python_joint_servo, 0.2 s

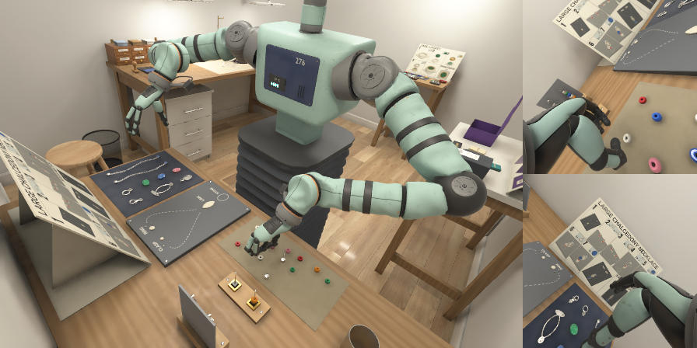R joints 43 66 -37 136 80 -107 103, 413 -216 219, 0 0 -100, 100 0 0, 81, tips 13 -10 103, 18 89 104, 3 90 105. L joints 30 65 -63 127 33 -68 87, 369 211 35, 1 0 -100, -97 24 0, 14, tips 14 -21 90, 14 -58 92, 5 -36 62. Torso joints 302. Base. Camera 727 472 582, -63 -52 -57, -69 72 10
right.servo_j([0.747, 1.158, -0.651, 2.379, 1.389, -1.875, 1.789])
right.gripper.move(0.081)
right.move_thumb(0.013, -0.010, 0.103)
right.move_index(0.018, 0.089, 0.104)
right.move_middle(0.003, 0.090, 0.105)
left.servo_j([0.522, 1.137, -1.106, 2.214, 0.584, -1.195, 1.525])
left.gripper.move(0.014)
left.move_thumb(0.014, -0.021, 0.090)
left.move_index(0.014, -0.058, 0.092)
left.move_middle(0.005, -0.036, 0.062)
torso.move(0.302)
base.move(0.000, 0.000, 0.000)

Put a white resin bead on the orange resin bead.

left.servo_j([0.518, 1.131, -1.110, 2.210, 0.575, -1.188, 1.521])
